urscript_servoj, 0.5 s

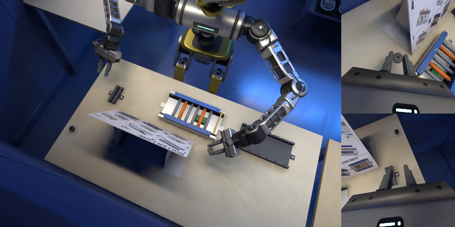R joints 108 103 -108 135 -127 61 51, 403 -403 1001, 70 -13 -70, -18 -98 0, 30. L joints 65 52 -64 83 -77 57 -43, 570 199 954, 34 -63 -69, -88 -47 -1, 26. Torso joints 405. Base. Camera 889 117 1979, -37 -13 -92, -35 94 1
servoj([1.8866, 1.8005, -1.8923, 2.3632, -2.2187, 1.0584, 0.8958]) # right
rq_move(185) # right
servoj([1.1333, 0.9025, -1.1095, 1.4459, -1.3394, 0.9959, -0.7509]) # left
rq_move(194) # left
set_torso([0.405])
set_base([0.000, 0.000, 0.0000])

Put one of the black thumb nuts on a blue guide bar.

servoj([1.8867, 1.7999, -1.8923, 2.3631, -2.2192, 1.0595, 0.8967]) # right
servoj([1.0702, 0.9820, -1.1146, 1.7634, -1.3527, 0.9821, -0.6928]) # left
rq_move(255) # left
set_base([0.000, 0.000, -0.0005])
